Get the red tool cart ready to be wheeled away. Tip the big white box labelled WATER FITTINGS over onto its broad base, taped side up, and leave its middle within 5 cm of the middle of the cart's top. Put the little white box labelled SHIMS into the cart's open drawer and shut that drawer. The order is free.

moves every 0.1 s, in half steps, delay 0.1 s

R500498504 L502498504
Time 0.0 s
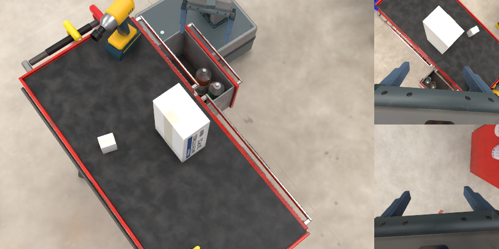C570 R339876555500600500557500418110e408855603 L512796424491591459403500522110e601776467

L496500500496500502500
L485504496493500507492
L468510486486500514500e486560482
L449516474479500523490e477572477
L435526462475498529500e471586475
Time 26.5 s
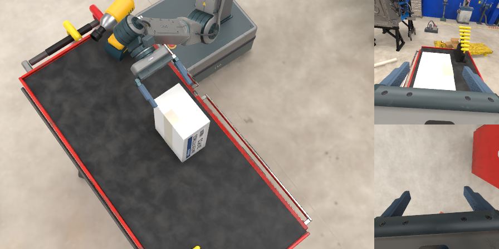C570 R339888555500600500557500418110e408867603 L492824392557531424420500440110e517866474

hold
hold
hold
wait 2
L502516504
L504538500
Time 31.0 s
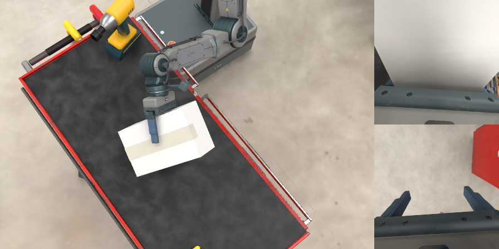C570 R339888554500600500557500418110e408867603 L485856370512554417454429447095e540866470

L482514484490502548500
L484518484490502548500
L484520482488502548500
L484528482489502546500
L484540482489502546500
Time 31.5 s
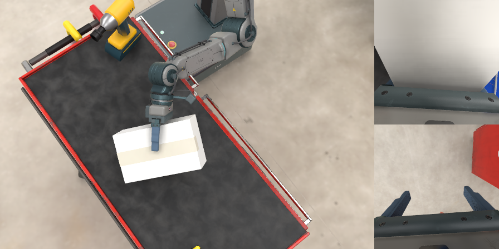C570 R339888554500600500557500418110e408867603 L481862365493551414481415451095e547866470

L486550486489502542500
L489552489490500535500
L491544495493500525500
L496524502
hold
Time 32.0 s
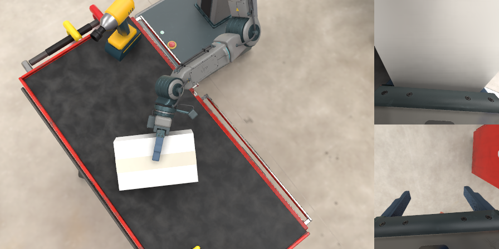C570 R339889554500600500557500418110e408867603 L478874360480543412504411455095e551869473

hold
L501488508
L501488508496500500500
hold
hold
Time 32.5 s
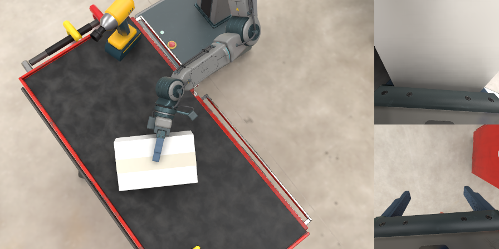C570 R339889554500600500557500418110e408867603 L478875360480542412505410456095e551870474

hold
L501492506498500500515
hold
hold
hold
hold
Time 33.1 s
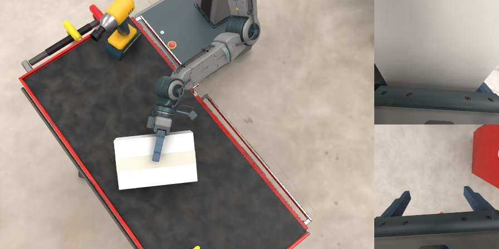C570 R339888555500600500557500418110e408867603 L478874361480541411505410457110e551870474

hold
L501498512
L499500528
L498502547
L496502563
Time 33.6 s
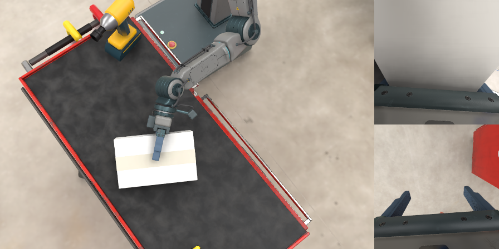C570 R339889554500600500557500418110e408867603 L478876362480541411505410457110e552870474

L493502573
L493504575
L493504575
L493504575
L493502573
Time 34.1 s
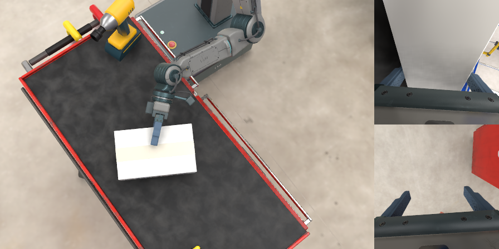C570 R339888554500600500557500418110e408867603 L476878375480541411505410457110e556875479

L493498573
L492486582
L491472594
L490458600
L490452600
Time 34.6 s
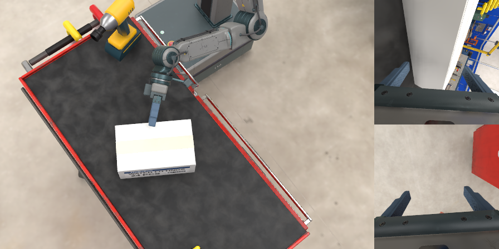C570 R339888555500600500557500418110e408867603 L474875393480541411505410457110e560880486

L492446582
L495446555
L498456531
hold
L501484508
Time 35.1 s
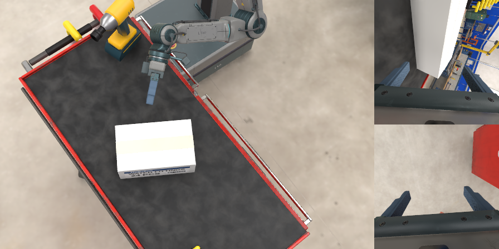C570 R339888555500600500557500418110e408867603 L473867404480542411505410457110e559881487

hold
hold
hold
hold
hold
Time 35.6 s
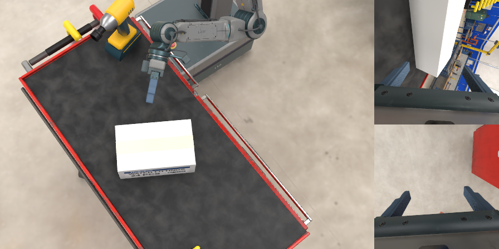C570 R339888555500600500557500418110e408867603 L473866404480542411505410457110e559881487

hold
hold
hold
hold
hold
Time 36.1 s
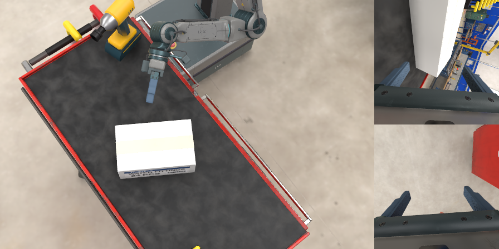C570 R339888555500600500557500418110e408867603 L473866404480542411505410457110e559881487

done
